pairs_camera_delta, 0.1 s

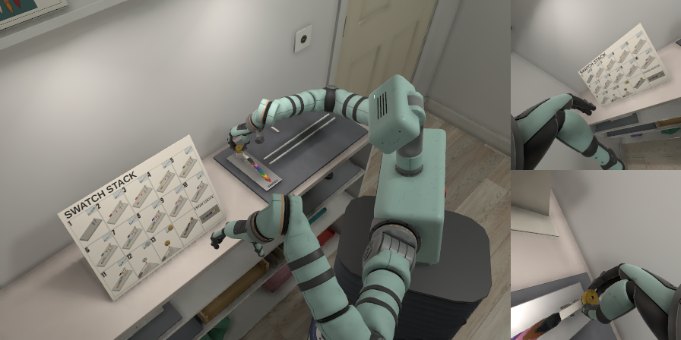R -56 -78 1561, 0 67 74, -94 -25 23, 18, tips 12 24 104, 20 56 105, 6 54 105. L -36 171 994, 0 67 75, 96 22 -19, 81, tips 13 10 103, 18 -89 104, 3 -90 105. Base. Camera 1184, 0 -67 -75

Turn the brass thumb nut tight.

R: position x=+0 y=-1 z=+0 rotation rx=+0.5 ry=+14.9 rz=+16.6 grip=-14 thumb thumb_x=+1 thumb_y=+9 thumb_z=-2 index index_x=-1 index_y=-5 index_z=-1 middle middle_x=+0 middle_y=-5 middle_z=-2 | L: position x=+0 y=+0 z=+0 | base forward=+0 left=+0 turn_left=+0.0
